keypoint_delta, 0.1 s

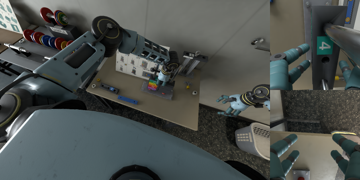R 545 554 152, 0 100 0, -27 0 -96, 64, tips 19 -40 131, 19 40 131, -19 40 131, -19 -41 131. L 181 547 333, 2 100 6, 35 -7 94, 61, tips 19 59 131, 19 -18 131, -19 -18 131, -19 58 131. Base. Camera 715, 0 90 44, 100 0 0

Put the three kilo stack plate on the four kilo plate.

R500500500t500500500i500501500m500501500r500500500 L500500500498500496501500504t500499500i500501500m500501500r500499500 B500500500
